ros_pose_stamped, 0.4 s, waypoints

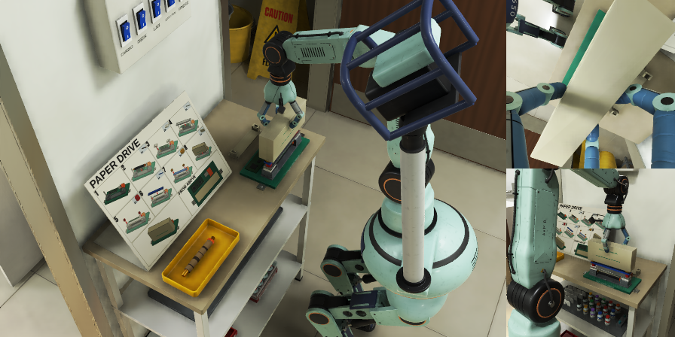R 354 -82 163, -2 1 -100, 99 -17 -2, 55, tips 0 -41 142, 27 18 139, -27 18 139. Base. Camera -7 1120 1272, 24 -65 -72, -94 -34 0
pose: {position: {x: 0.3544, y: -0.0825, z: 0.1632}, orientation: {x: -0.764, y: -0.645, z: 0.007, w: 0.010}}
gripper: {position: 0.0549}
thumb: {thumb_x: 0.0000, thumb_y: -0.0407, thumb_z: 0.1421}
index: {index_x: 0.0273, index_y: 0.0185, index_z: 0.1387}
middle: {middle_x: -0.0270, middle_y: 0.0183, middle_z: 0.1385}
base: {forward: 0.0000, left: 0.0000, turn_left: 0.000}

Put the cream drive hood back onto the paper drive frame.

pose: {position: {x: 0.3541, y: -0.0827, z: 0.1237}, orientation: {x: -0.765, y: -0.644, z: 0.007, w: 0.009}}
gripper: {position: 0.0402}
thumb: {thumb_x: 0.0000, thumb_y: -0.0294, thumb_z: 0.1382}
index: {index_x: 0.0222, index_y: 0.0121, index_z: 0.1362}
middle: {middle_x: -0.0220, middle_y: 0.0121, middle_z: 0.1362}
